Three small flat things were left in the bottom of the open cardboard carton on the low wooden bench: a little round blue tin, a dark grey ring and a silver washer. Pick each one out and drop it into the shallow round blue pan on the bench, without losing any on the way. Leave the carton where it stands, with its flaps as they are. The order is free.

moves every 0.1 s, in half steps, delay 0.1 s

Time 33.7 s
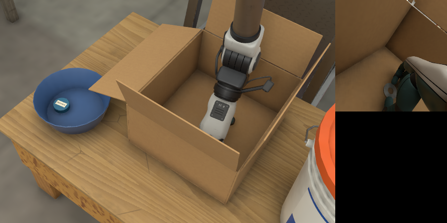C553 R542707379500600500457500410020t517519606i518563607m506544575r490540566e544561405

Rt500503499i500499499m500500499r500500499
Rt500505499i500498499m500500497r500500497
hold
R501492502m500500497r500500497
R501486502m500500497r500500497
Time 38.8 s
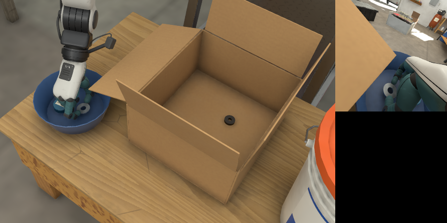C553 R458705401516598492457500410019t517521607i518565608m506545564r490542558e477564457

Rt500498500i500502500
Rt498495500i500505499
Rt499494500i499510499m500499502r500499502
Rt500499500m500499505r500499505
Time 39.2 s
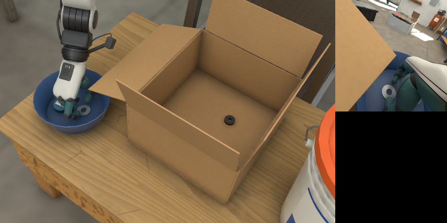C553 R458705401516598492457500410025t515517607i517570607m506545565r490542558e477564457

Rt501502500i499505500m500500506r500499506
Rm500500506r500499505
R500494500m500500505r500499504
hold
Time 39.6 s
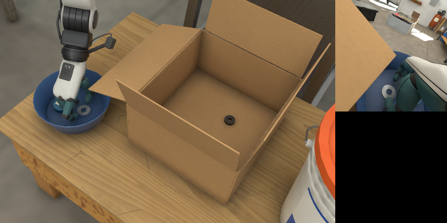C553 R458705401516598492457500410026t516519607i516575607m506544572r490540565e477564457

R498486501
R497472502m500500501
R491452501500498500500
R487436502500496500500
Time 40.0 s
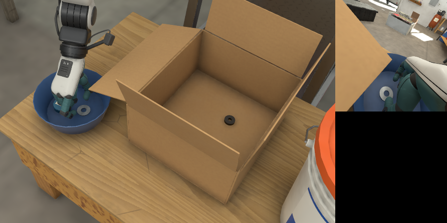C553 R457700402516598492457500410025t516519607i516575607m506544574r490540566e475559457

R492418503500492500500
R504404502500486500500
R523400501501478502500
R546404502501470502500
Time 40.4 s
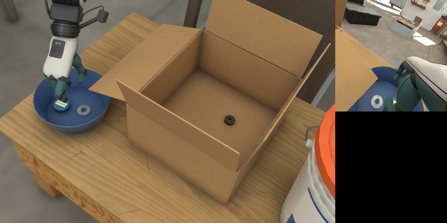C553 R457681402516599494466500406025t516519607i516575607m506544574r490540566e473541459

R569416500500464500500e507418493
R585432498500462500500e514430485
R596446498501462502500
R601458494501462502500
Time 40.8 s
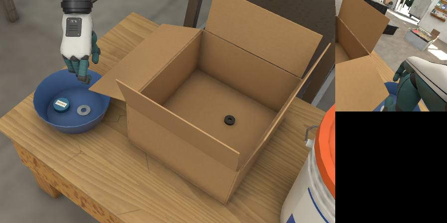C553 R474667402515599498492500400025t516519607i516575607m506544574r490540566e475525455

R603468493501462502500
R607474492501460502500
R609482491501460502500
R605490489501462502500
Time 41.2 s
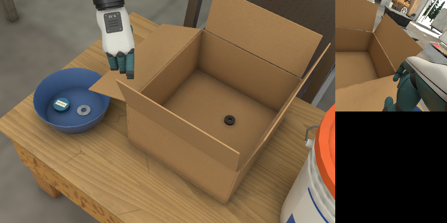C553 R495661401513599503521500402025t516519607i516575607m506544574r490540566e482518448

R605500489500462500500
R610508488498462501500
R608518489500462503500
R602528489500462503500
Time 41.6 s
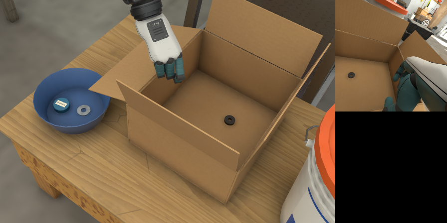C553 R517664398510599506547501412025t516519607i516575607m506544574r490540566e489520438

R601536490498462501500
R600546492498464501500
R596552493498464501500
R591556494498466501500
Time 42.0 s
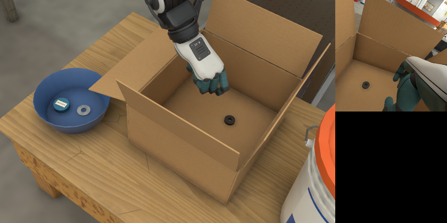C553 R538674396507600507569500428025t516519607i516575607m506544574r490540566e498530426

R577556494498472501500
R560556499498478501500
R538550502498486501500
R521540502500492500500
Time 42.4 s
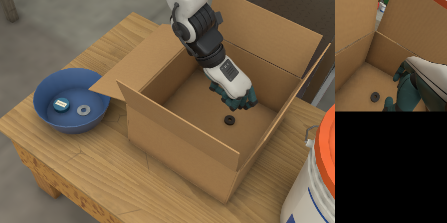C553 R551686396505600507580500440025t516519607i516575607m506544574r490540566e506542420

R508526501
hold
R501500502
hold
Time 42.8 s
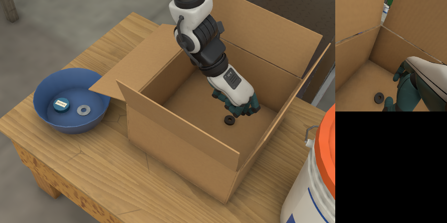C553 R552690396505600508581500442025t516519607i516575607m506544574r490540566e508546419

hold
R501514502t500501500i500498500
R503532500t500504499i500496499m500500497r500501498
R504548502t500501500i500499500m500499500r500501500
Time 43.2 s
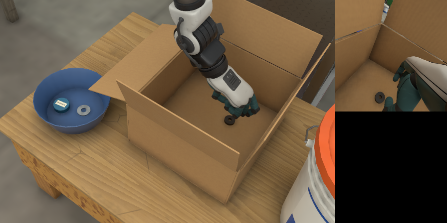C553 R552693396505600508581500442023t516520607i517573607m506544574r490540566e508549419

R503556505m500500501r500500501
R503554505t500499500m500500502
R502542503
R502528503
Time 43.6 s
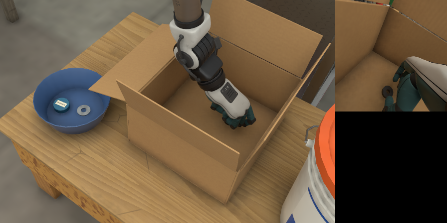C553 R553704396505600508581500442023t516521607i516573607m506544574r490540566e511560419

R501520502498500501500
R501510502
hold
hold
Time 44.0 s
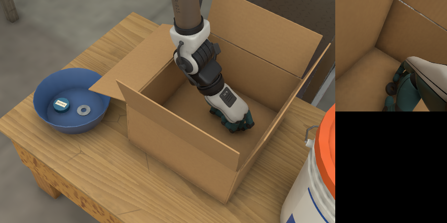C553 R553707397505600507581500442023t516521606i517573607m506544574r490540566e511563420

Rt501505500i501496500
hold
Ri501496500
Ri500496501
Ri500496501
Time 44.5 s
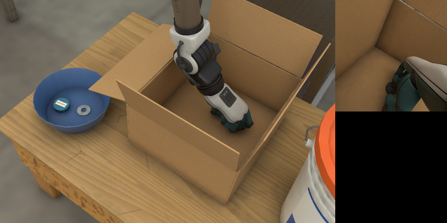C553 R553707397505600507581500441017t517524606i518569607m506544574r490540566e511563420

Rt500497501i500496501
Ri500495500
Rt499497500i500495500
Ri501495500
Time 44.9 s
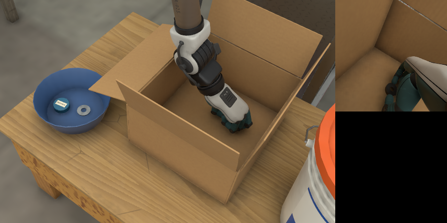C553 R553707396505600507581500441016t517523606i518564608m506544574r490540566e511563420

Rt500501500i500499500
Rt500505499i500498499m500500498r500500498
Rt501507499i501497498m500500497r500500497
R500494500t501506498i501495497m500500497
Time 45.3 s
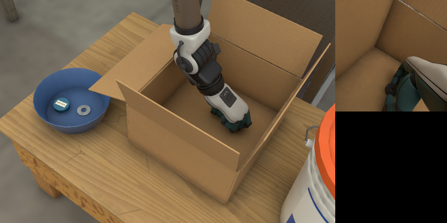C553 R553707397505600507581500442014t517525606i518564607m506544573r490540565e511563420

R500488500t501506498i501493497m500500497r500500497
R502482499t500505498m500500497r500500497
R500480500m500500497
R500478500i501492497m500500497r500500497
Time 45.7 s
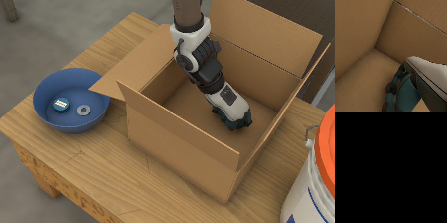C553 R553705396505600507581500442013t518527607i518564608m506544569r490540561e510560419

R500472500
R499462496m500500497r500501497
R498456497
R499456498m500500497r500501498
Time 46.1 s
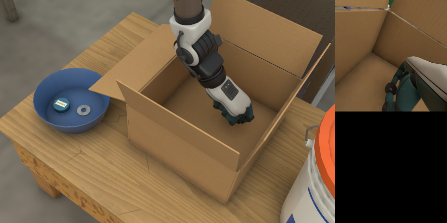C553 R552698396505600507581500441013t518527607i517565608m506544566r490541558e509554419

R500462500t499503498i501493497r500501498
R500474500t499501499i501495498m500501498
R500486500t499500499m500501500r500501500
Rm500500502r500500502
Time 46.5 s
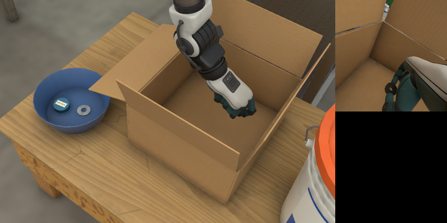C553 R552692396505600507581500442013t518526607i518565608m506545563r490542556e508549419

hold
Rm500499502
R500490500
R498474501500502500500
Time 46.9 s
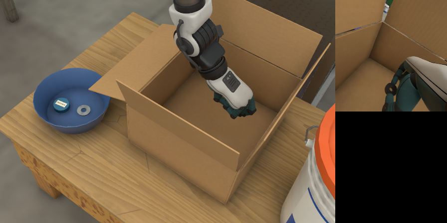C553 R552692396505600507581500442013t517525607i518564608m506544566r490542558e508548419

R488458501500508500500
R475448503500516500500
R462444505500524500500
R450442509498532501500
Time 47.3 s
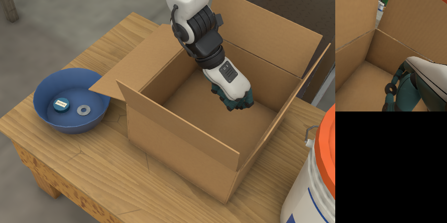C553 R548683396506600507576500435013t517525607i518564608m506544566r490542558e505541421

R444448508500536503500r500500501
R443452509500536503500t500502498
R440454509501538502500t500503498i501495498r500500499
R438458510501538502500m500501499
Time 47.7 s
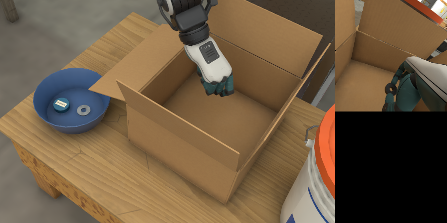C553 R534672398506600505553501415013t517526606i518564608m506544566r490542559e498527427

R440462509500536503500i501494498m500501498
R441466510500536503500r500501499
R439470511501536502500
R437474511500538503500
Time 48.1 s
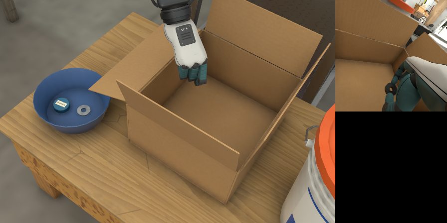C553 R521665400506600504528502404013t518526607i518564608m506545564r490543557e494519432

R438478510500536503500
R435482512500538503500
R438486512498536501500
R438490512501536502500
